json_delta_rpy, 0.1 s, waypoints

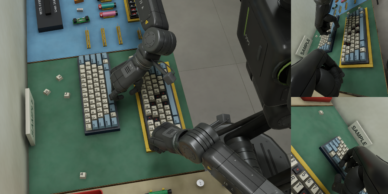R 440 -15 54, 3 -12 -99, 96 29 0, 8, tips 18 30 107, 18 63 108, 6 43 74, -10 40 66, -21 39 59. L 350 194 75, 0 0 -100, -51 86 0, 0, tips 21 -44 80, 17 -48 125, 6 -44 74, -10 -40 66, -23 -39 60. Base. Camera 499 738 1115, -9 -57 -82, -99 17 -1

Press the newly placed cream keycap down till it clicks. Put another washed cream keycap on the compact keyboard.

{"right": {"position": {"x": 105.2, "y": -38.0, "z": 0.0}, "rotation": {"roll": -5.1, "pitch": -1.7, "yaw": 14.1}, "thumb": {"thumb_x": 0.0, "thumb_y": -0.4, "thumb_z": -0.1}, "index": {"index_x": 0.0, "index_y": -0.3, "index_z": 0.0}, "middle": {"middle_x": -0.1, "middle_y": 0.1, "middle_z": -1.3}, "ring": {"ring_x": 0.0, "ring_y": 0.0, "ring_z": 0.1}, "little": {"little_x": -0.6, "little_y": 0.1, "little_z": -0.5}}, "left": {"position": {"x": -3.3, "y": -19.7, "z": 0.0}, "rotation": {"roll": 0.0, "pitch": 0.0, "yaw": -0.5}, "thumb": {"thumb_x": -0.3, "thumb_y": 0.2, "thumb_z": 0.4}, "index": {"index_x": -0.1, "index_y": -0.5, "index_z": 0.2}, "middle": {"middle_x": 0.0, "middle_y": 0.0, "middle_z": -0.1}, "ring": {"ring_x": 0.4, "ring_y": 0.0, "ring_z": 0.1}, "little": {"little_x": 0.1, "little_y": 0.6, "little_z": 0.9}}, "base": {"forward": 0.8, "left": 0.0, "turn_left": 0.0}}
